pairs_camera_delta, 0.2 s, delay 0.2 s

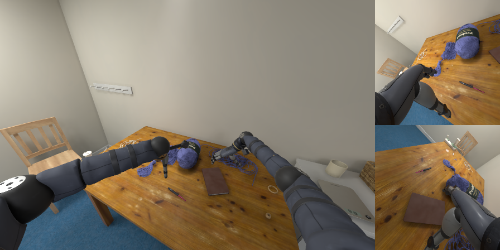R 243 255 789, 9 91 40, -97 -1 24, 96, tips 15 -36 106, 21 130 107, 4 130 109, -13 131 104, -31 125 83. L -118 203 615, 0 89 45, 34 43 -84, 96, tips 15 12 123, 21 -106 124, 4 -106 125, -13 -107 122, -28 -104 102. Head -20 27. Camera 768, 0 -89 -45

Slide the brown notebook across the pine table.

R: position x=-33 y=-5 z=-9 rotation rx=+1.3 ry=-14.3 rz=-1.7 thumb thumb_x=+0 thumb_y=+0 thumb_z=+0 index index_x=+0 index_y=+0 index_z=+0 middle middle_x=+0 middle_y=-1 middle_z=+0 ring ring_x=+0 ring_y=+0 ring_z=+0 little little_x=+0 little_y=+0 little_z=+0 | L: position x=+0 y=+0 z=+0
